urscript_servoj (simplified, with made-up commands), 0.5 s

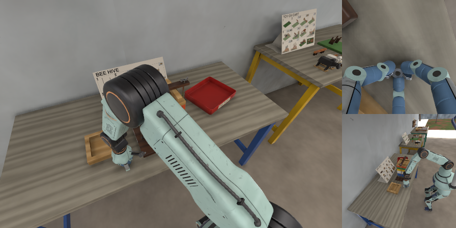R joints -17 48 99 -6 26 -91, 467 152 755, 1 0 -100, -38 92 0, 12, tips 0 -15 146, 11 5 146, -14 7 146. Torso joints 272. Base. Camera 40 167 1521, 57 -37 -74, -54 -84 0
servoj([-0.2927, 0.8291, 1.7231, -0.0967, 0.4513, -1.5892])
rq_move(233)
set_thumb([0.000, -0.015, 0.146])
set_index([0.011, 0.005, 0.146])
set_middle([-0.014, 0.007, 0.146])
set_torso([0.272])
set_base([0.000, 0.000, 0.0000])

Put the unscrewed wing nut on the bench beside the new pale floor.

servoj([-0.2941, 0.8305, 1.7197, -0.0973, 0.4536, -1.5871])
rq_move(218)
set_thumb([0.000, -0.021, 0.147])
set_index([0.016, 0.008, 0.146])
set_middle([-0.018, 0.010, 0.147])
set_base([0.000, 0.000, 0.0003])
